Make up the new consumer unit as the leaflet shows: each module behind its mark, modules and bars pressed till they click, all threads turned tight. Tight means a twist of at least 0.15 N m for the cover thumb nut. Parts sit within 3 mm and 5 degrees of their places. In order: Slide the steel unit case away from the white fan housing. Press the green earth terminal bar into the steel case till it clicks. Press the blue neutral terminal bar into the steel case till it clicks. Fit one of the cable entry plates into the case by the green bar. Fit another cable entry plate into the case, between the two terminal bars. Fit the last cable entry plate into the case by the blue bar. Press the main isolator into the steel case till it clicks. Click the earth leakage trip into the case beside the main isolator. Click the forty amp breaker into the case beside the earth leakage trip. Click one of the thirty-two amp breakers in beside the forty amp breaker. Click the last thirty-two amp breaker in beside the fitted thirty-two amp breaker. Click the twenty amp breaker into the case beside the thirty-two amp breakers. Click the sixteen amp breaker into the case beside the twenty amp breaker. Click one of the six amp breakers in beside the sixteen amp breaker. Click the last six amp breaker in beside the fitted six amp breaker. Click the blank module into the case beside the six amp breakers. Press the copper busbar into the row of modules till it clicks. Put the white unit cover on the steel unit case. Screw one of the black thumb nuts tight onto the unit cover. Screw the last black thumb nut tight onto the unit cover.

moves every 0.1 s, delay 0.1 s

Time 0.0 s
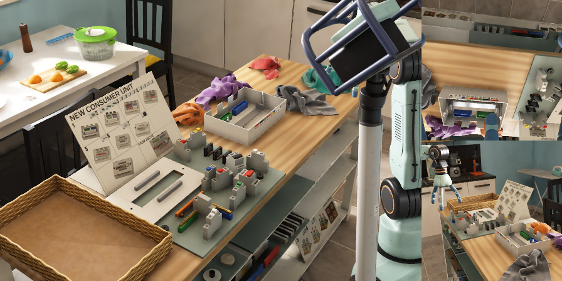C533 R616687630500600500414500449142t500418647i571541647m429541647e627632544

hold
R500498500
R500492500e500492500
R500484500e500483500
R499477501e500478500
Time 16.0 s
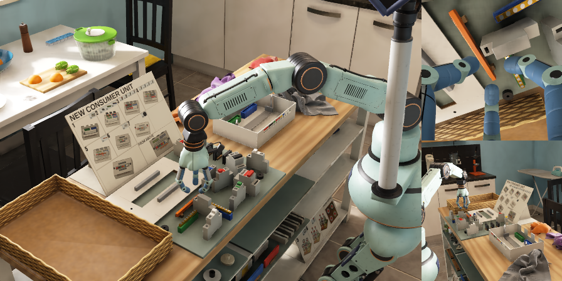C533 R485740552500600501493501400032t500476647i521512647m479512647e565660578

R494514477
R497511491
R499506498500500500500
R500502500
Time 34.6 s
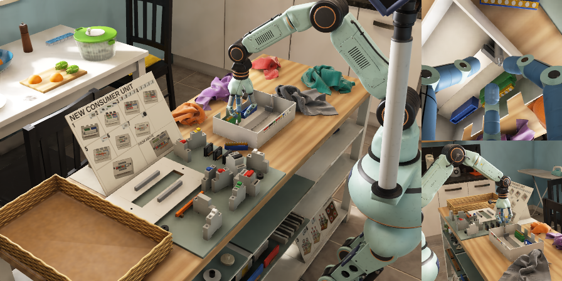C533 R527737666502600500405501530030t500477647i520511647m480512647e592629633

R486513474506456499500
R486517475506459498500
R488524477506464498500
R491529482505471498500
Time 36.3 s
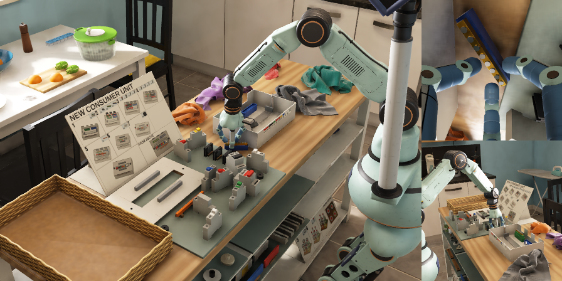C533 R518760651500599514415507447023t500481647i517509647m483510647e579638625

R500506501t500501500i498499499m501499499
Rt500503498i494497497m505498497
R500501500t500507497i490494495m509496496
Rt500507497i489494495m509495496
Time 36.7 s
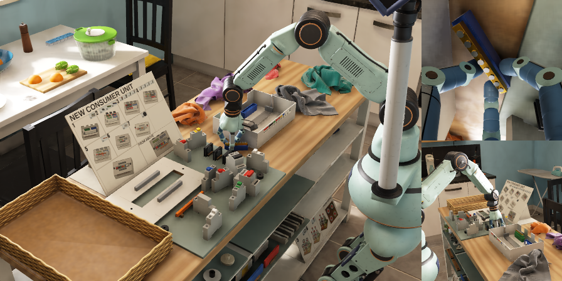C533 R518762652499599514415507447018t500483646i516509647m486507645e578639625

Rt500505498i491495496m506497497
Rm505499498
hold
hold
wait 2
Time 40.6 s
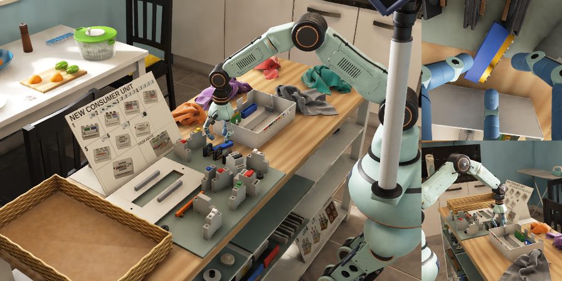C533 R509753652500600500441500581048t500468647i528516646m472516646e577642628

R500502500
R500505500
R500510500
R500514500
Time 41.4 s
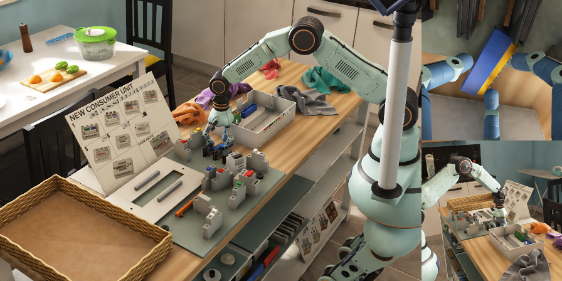C533 R509761652500600500441500581048t500468647i528516646m472516646e574646629

hold
hold
Rt500505500i497498500m504498500
hold
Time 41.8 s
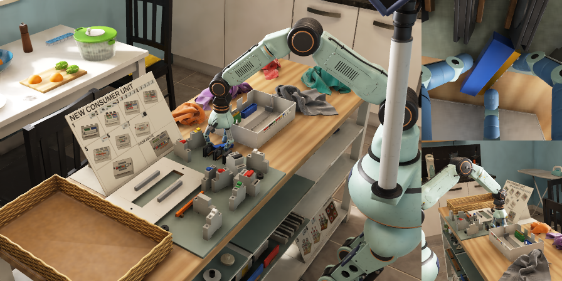C533 R509762652500600500441500581048t500469647i528516646m472516646e574647629

Rt500505500i497498500m504498500
Rt500500499i501500500m504498500
R500501500m504497500
Rt500504499i497498499m503498499
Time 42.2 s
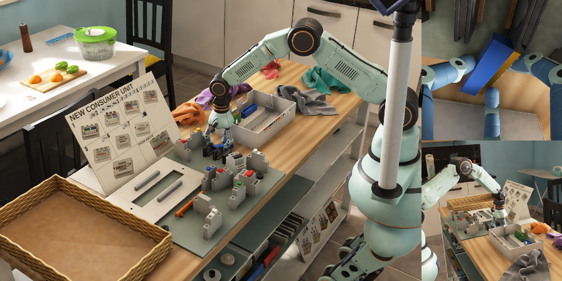C533 R509762652500600500441500581043t500471647i527516647m476514647e574647629

Rt500509498i491495497m507495497
Rt500512497i487492496m512493495
Rm512492495
Rt500511496i493492497m509492495
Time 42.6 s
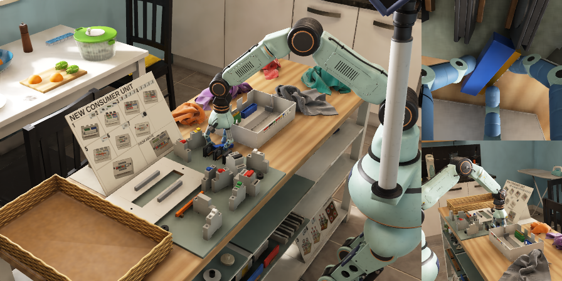C533 R509762652500600500441500581036t500473647i521515645m480514646e574647629

Rm506492496
hold
Ri495492497m504491497
Rt500508497i496494498m504494498
Rt500503499i499498499m501498499
Rt500499500i501501500m499501500
Rt500497500i503502500m497502500
Rt500497500m497502500
hold
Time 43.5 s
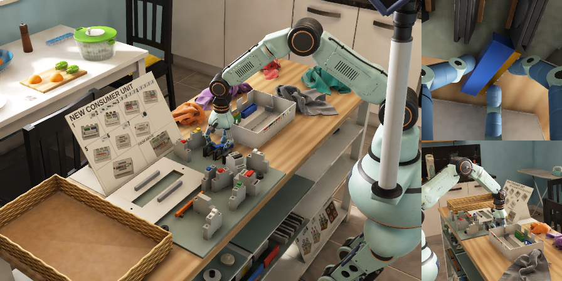C533 R509762652500600500441500581039t500470647i522516645m479515645e574647629

Ri501500500
Rt500498500
hold
R500500501498500502500
R500501501495499504500
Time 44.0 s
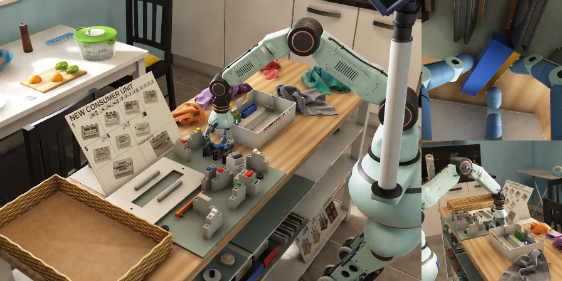C533 R509762652499600499441500581043t500468646i524516645m478516645e574646630

R500501501490499506500
R500501502487499507500
R500501502489499506500
R500501501493499505500i501500500m498500500
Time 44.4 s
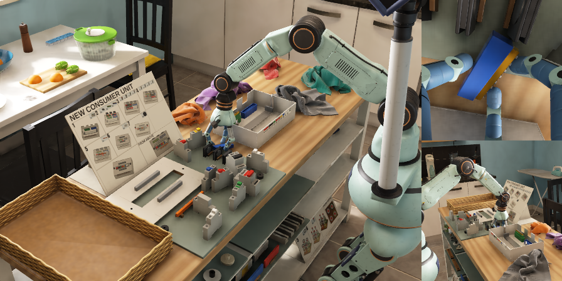C533 R509762652490598483439507579043t500468646i524516645m478516645e577646635

R500500500496500503500i502500501m497500501
Ri503499501m496499501
hold
Rm498500501
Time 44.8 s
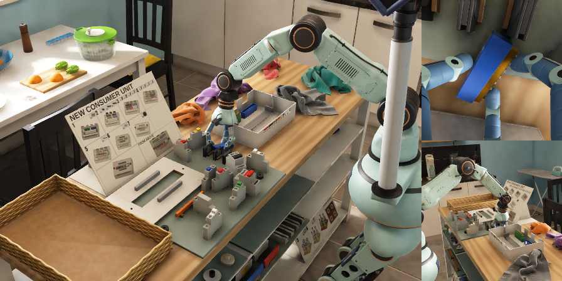C533 R508762652487597480439508579046t500468646i526516646m474516646e577646636

R500501500t500504500i496497500m503498501
hold
R500501500t500504500m504497500
Rt500501499i499499499m502498499
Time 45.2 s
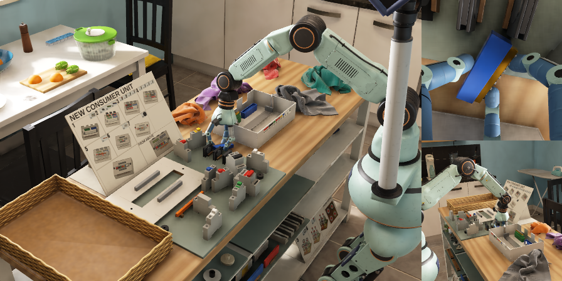C533 R508762652487597480439508579041t500470647i524514647m476515647e577646636

Rt500505498i494496497m506496497
Rt500509497i490493496m510493496
Rt500511497i489493496m510493496
Rt500512497i492493497
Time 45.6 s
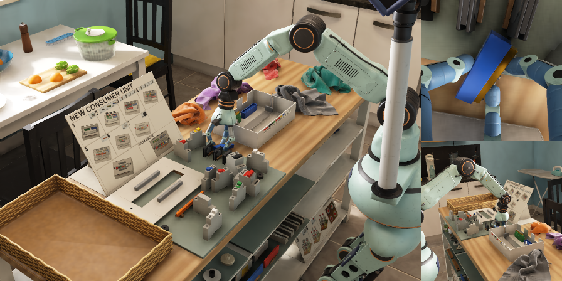C533 R509762652487597480439508579034t500470646i519513645m481513645e577647636

Rt500511497i495493498m505494498
Ri497493498m504493498
Ri497492498m503493498
R500499500i493494496m507494496
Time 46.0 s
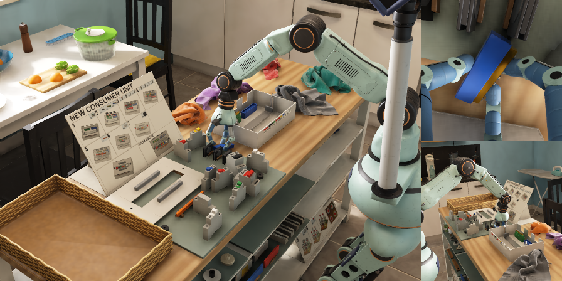C533 R509762652488597480439508579033t500470647i518512645m482513645e577646636

R500498500
R499496500
R500492500
R500488500
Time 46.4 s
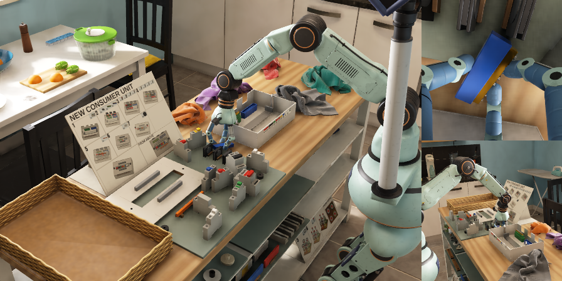C533 R508760652487597480439508579031t500471647i516513644m484513644e578645636

R501479500500499500500
R504468500501497500500
R512462499503491500500
R521460498504484501500
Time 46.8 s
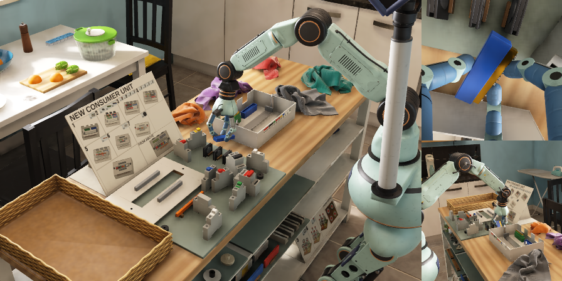C533 R511748652488598482434506575031t500471647i516513644m484513644e583637633

R534468496506474501500
R544477496508466501500
R549489496509463501500
R552496495509461500500
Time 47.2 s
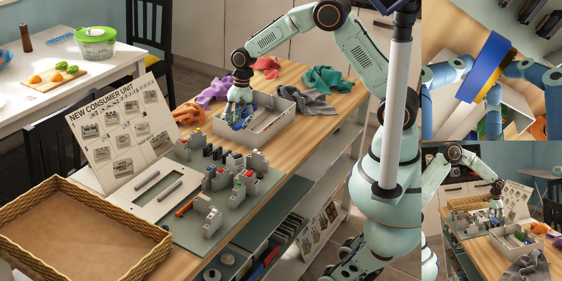C533 R526738650492599487410498544031t500471647i516513644m484513644e593626629

R552499495508460498500
R552501495508459497500
R551507495507460496500
R548515495506462495500
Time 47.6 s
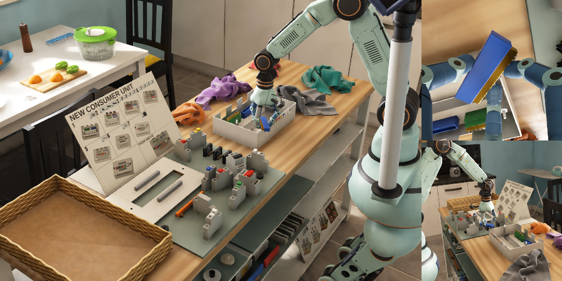C533 R552738648499600498403499476031t500471647i516513644m484513644e608614623

R538526497504470496500
R527535498503479497500
R515538498502488497500
R506534499
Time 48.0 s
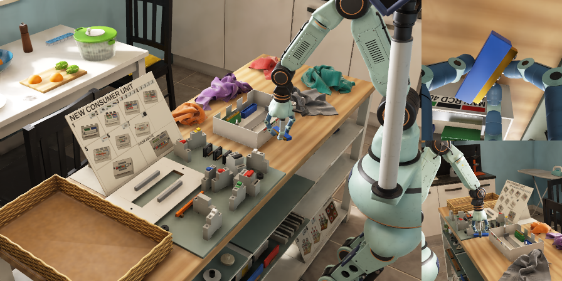C533 R565752647504600503417505445031t500471647i516513644m484513644e605617625

R502524500500499500500
R501515500
hold
hold
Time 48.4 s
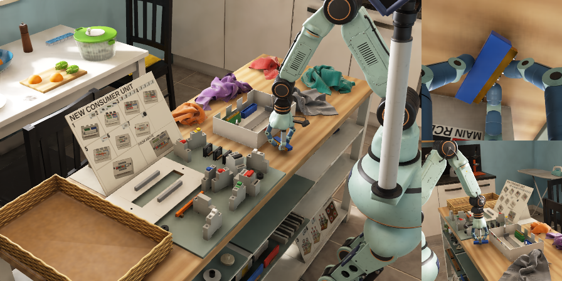C533 R565760647504600503417505444031t500471647i516513644m484513644e600620627

R500500500
hold
hold
R500501500
R500504500
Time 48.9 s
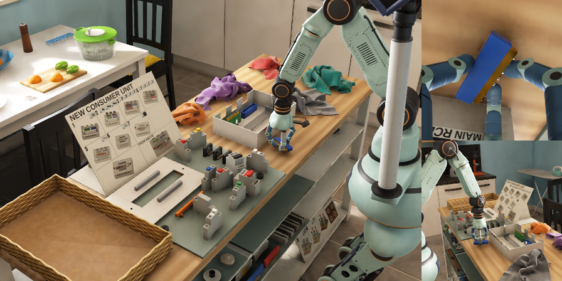C533 R565760647504600504417505444031t500471647i516513644m484513644e599621627

R499507500500500499500
R499509500
R500509500
R500507500
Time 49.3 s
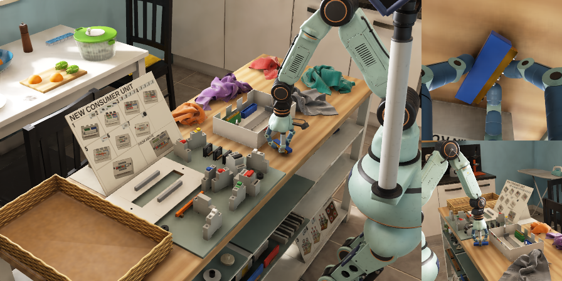C533 R565763647505600503417506444031t500471647i516513644m484513644e596623629

R500505500
R500503500499500500500t500508497i497495498m503495498
Rt500503499i499498499m501498499
Rt500499500i501501500m499501500
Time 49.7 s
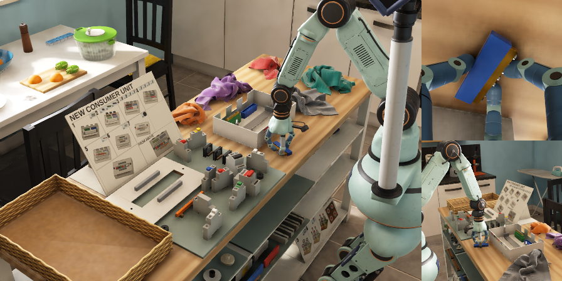C533 R565765647505600503417505444031t500470646i516513644m484513644e596624629

Rt500497500i503502500m497502500
Rt500495500i505502500m495502500
Rt500482500i520509502m479509502
Rt500467499i536517501m463517501
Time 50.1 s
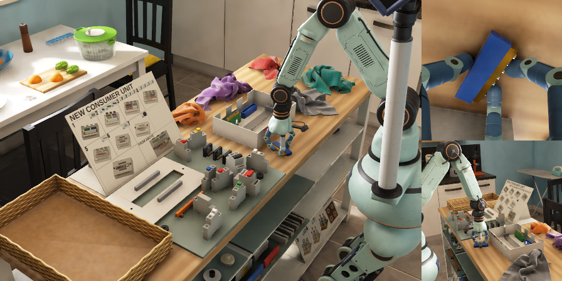C533 R565765647505600503417505444038t500467646i519515644m481515643e596624629

Rt500465499i547523499m453523499
Rt500483499i544521495m456522495
Rt500498500i533516493m467517493
Ri504502499m475512493
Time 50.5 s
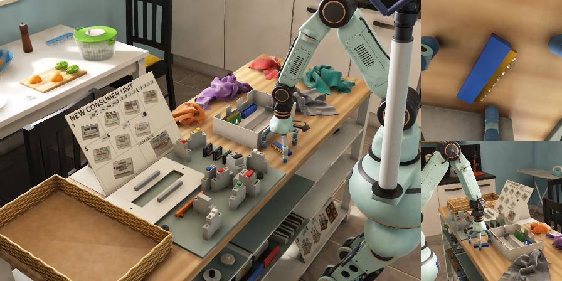C533 R566764646504600503417505444126t500434646i571540642m443533645e596623629

Ri487494505
Ri483492505m481509494
R496501503i488494503m484507495
R496500503500500499500i489495503m487506496
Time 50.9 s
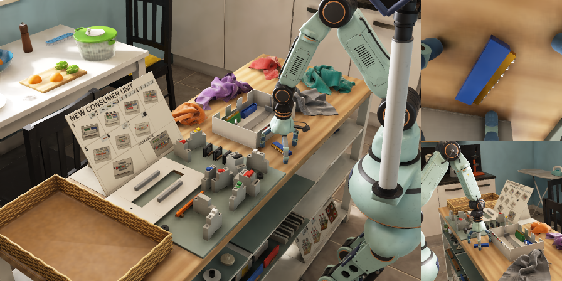C533 R566765646504600503417505444125t500436646i562536645m435538645e596623629

R496499503i490495503m491503497
R496497503501502500500i490495502m493502497
R496493502501509500500i491495502m495501498
R495490501501517501500m495500498
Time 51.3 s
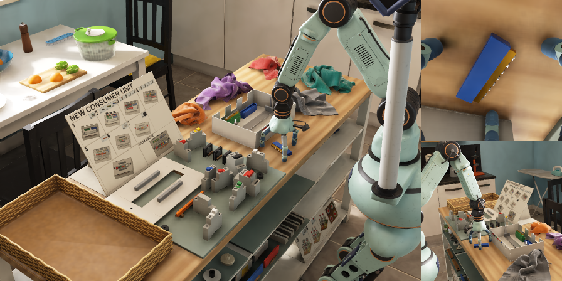C533 R565763646505600502415505448116t500436646i553531647m438537646e597623628

R493491501501527502500i501500500m495499498
R492494501501536503500i504502499m495500497
R491497501500539503500m493500497
R491498501500539503500
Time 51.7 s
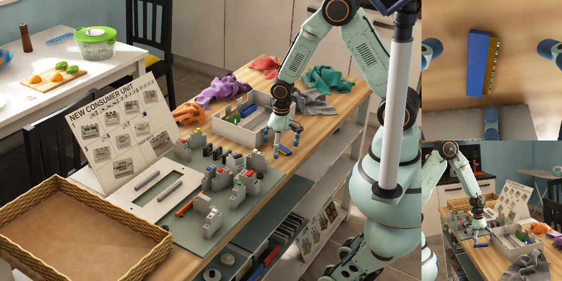C533 R563761646502600502400502494112t500436646i554531647m442532646e598621627

R493499500500536502500m493503498
R494500499499532502500m496503499
R497500499499522501500m502501501
R498500500500513501500m507499502
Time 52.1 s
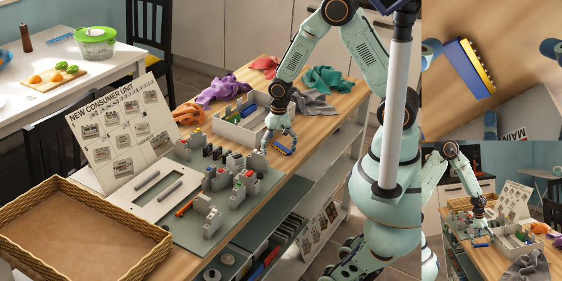C533 R560760646500600501408500539117t500436646i555532647m437534645e598622628

R499500500500506500500m507498502
Rm505498501
hold
Rm502499500
hold
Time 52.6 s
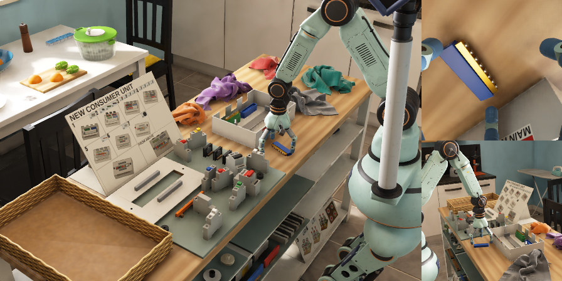C533 R560760646501600501410500544112t500436646i555532647m444532646e598622627

R500501499500500501500m501500500
R501503499
R501506499
R501508498
R501507499
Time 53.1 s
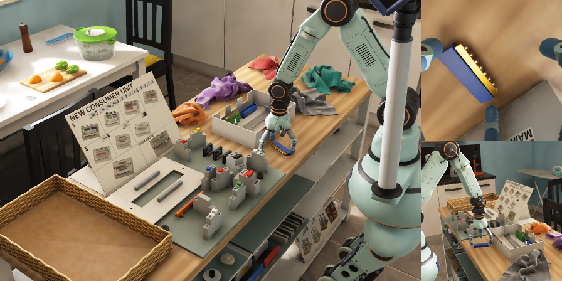C533 R560762645500600501410499544112t500436646i555532647m445532646e597623628

R500505500
hold
hold
Rt500506500i495497500m506497500
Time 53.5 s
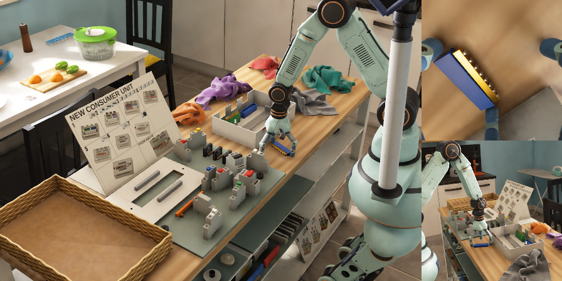C533 R560764645500600501410499544112t500436646i555532647m445532646e596624628

Rt500512500i489494500m511494500
Ri489494500m511494500
Rt500498500i499500500m502498500
Rt500501501i498499501m506493501
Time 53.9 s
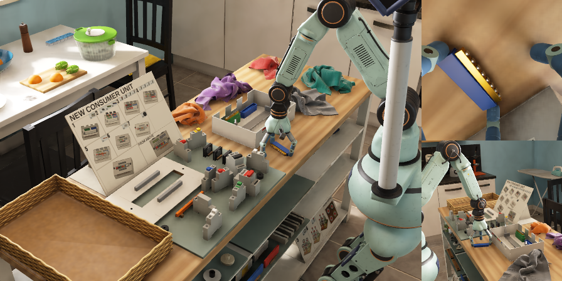C533 R560764645500600501410499544097t500441646i545526647m450531646e596624628

Rt500506501i493496500m510490500
Rt500510500i490494499m512490500
Rt500513500i488493498m514488499
Rt500516499i491495498m514487498
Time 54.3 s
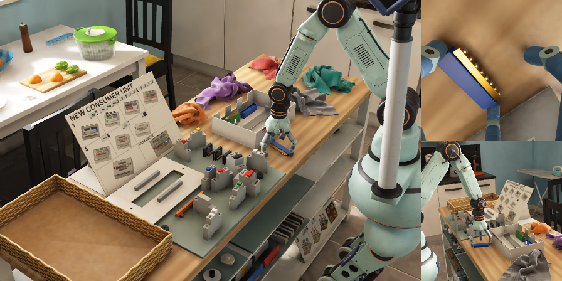C533 R561764645500600501410500544089t500441647i537522646m454530647e596624628

Ri495497499m513485498
Rt500514499
Rm511483499
R501499500499500502500
R501497500498500503500m511482499
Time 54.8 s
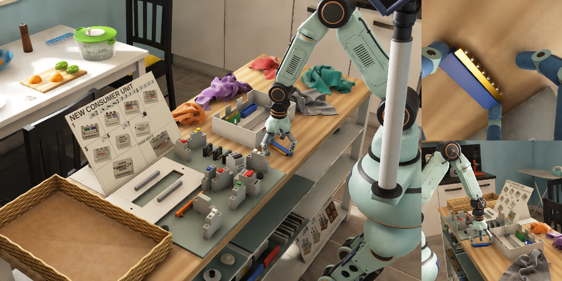C533 R560764645499600500410499544084t500442646i532519645m454531646e596623629

R501496501496500505500
R502495502494500507500
R503493502492500509500m511481499
R504493503491500511500
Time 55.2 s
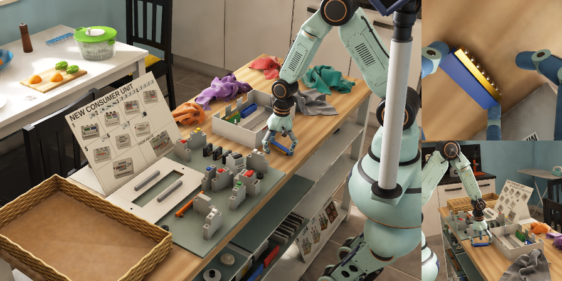C533 R561762645490599493410494544084t500442646i532519645m453531647e601621631

R505494504490500514500
R505495503489500515500
R504495504489500515500
R503496505489500515500
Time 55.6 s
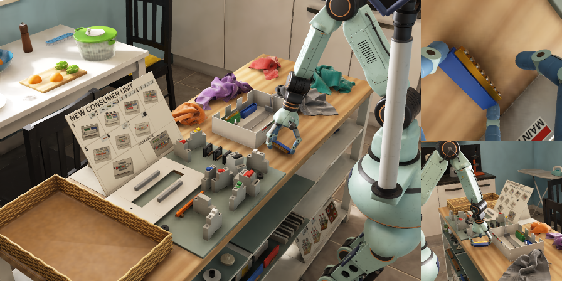C533 R562760646473594480413485546085t500442646i532519645m452530647e605621636

R504496505488499515500
R505497504488499515500
R506498504488500516500
R506498504488500516500
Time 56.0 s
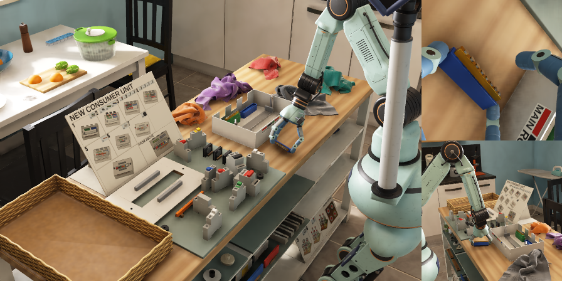C533 R564757647450579463418472550085t500442646i532519645m452530647e609626650

R506499505489500515500
R506500505489500515500
R505500504488500515500
R505500504488500514500
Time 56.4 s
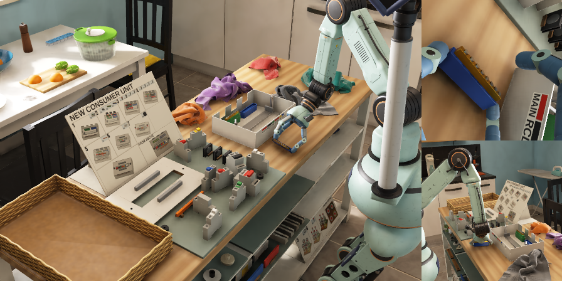C533 R566756649434557451426462556085t500442646i532519645m452530647e612637664

R506501504489499514500
R506502504489499515500
R505502504490500513500
R504502503491500511500
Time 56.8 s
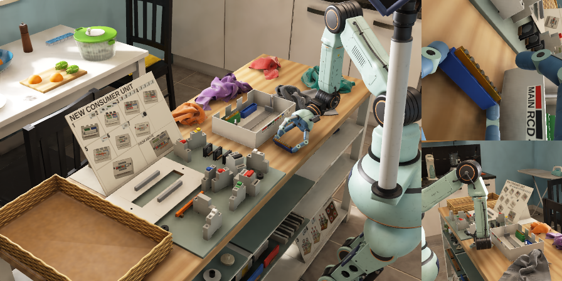C533 R568756651425533443434457562085t500442646i532519645m452530647e615651676

R503502502494500508500
R502502501496500506500t501514500m512482498
R501501500
hold
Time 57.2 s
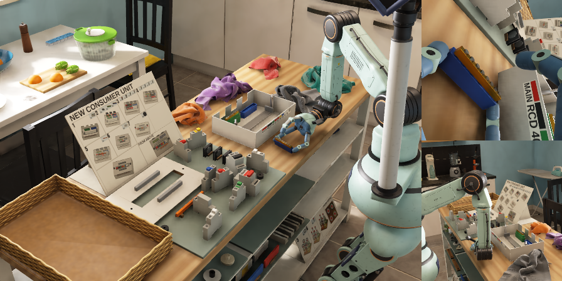C533 R569756652422519441439455566085t500442646i532519645m451529647e616658680

hold
R500501500500500501500
R501501500500500502500
R502502500501500503500
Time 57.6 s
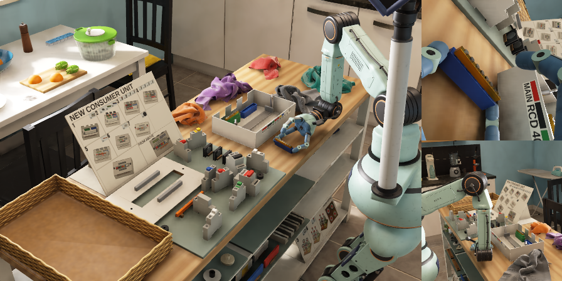C533 R569756652422519441440455566085t500442646i532519645m451529647e616658681

R502503500501500504500
R502503501500500504500
R502503501t501511500m510488499
R501501500t500504500m503496500
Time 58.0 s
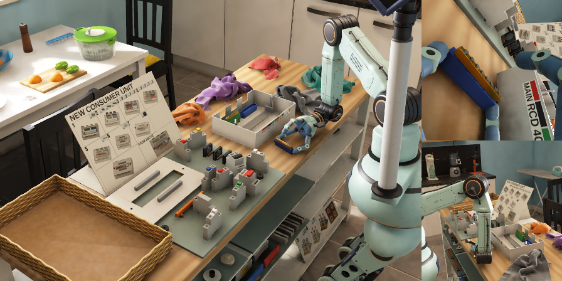C533 R570757652421514441442451565085t500442646i532519645m451529647e616662683

R500500500501500500500t500499500i501501500m499500500
Rt500496500i503502500m497501500
Rt500495500i505503500m495501500
Rt500490500i520511501m490504500
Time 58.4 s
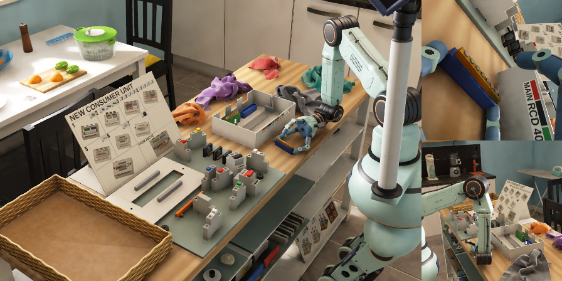C533 R570758652421515441442450565090t500439646i534520645m449531647e617662682

Rt500495500i520511501m492503500
Rt500501500i515508501m499500500
Rt500503500i507504500
hold
